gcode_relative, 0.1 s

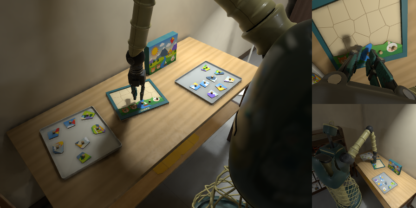R 630 -363 75, -1 0 -100, -98 -17 1, 22. Base. Camera 307 462 859, 19 -69 -69, -96 -27 0

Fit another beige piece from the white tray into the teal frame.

G91 G1 X17.5 Y12.7 Z1.3 A0.1 B-0.4 C8.6 S21.9
